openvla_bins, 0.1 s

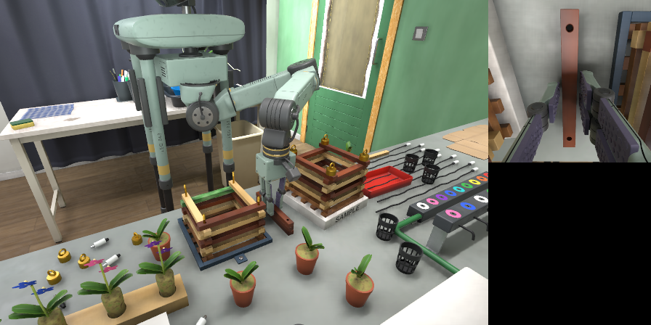R 78 110 717, 1 89 46, -89 22 -41, 23. Base. Camera 471, -1 -89 -46

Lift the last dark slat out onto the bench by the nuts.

128 128 128 128 128 128 60 128 128 128
